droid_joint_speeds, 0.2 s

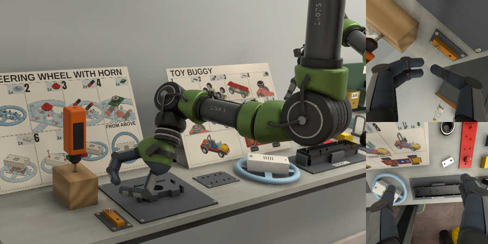R joints 0 24 84 43 -108 84, 618 -139 193, 14 5 -99, 30 -95 0, 126, tips 0 -75 146, 12 74 147, -12 74 147. L joints 32 -12 100 -31 -102 20, 291 520 68, 1 76 -64, -73 -43 -53, 11, tips 0 15 130, 12 -14 130, -12 -13 130. Torso joints 735. Base. Camera -691 721 524, 90 -32 -28, -31 -95 7

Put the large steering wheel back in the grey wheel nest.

[0.00, 0.00, 0.00, 0.00, 0.00, 0.00, 0.00, 0.000, 0.000, 0.000, 0.000, 0.000, 0.000, 0.000, 0.000, 0.000, -0.01, -0.01, 0.07, 0.00, -0.06, -0.02, 0.91, 0.000, 0.000, 0.000, 0.000, 0.000, 0.000, 0.000, 0.000, 0.000, 0.000, 0.000, 0.000, 0.00]
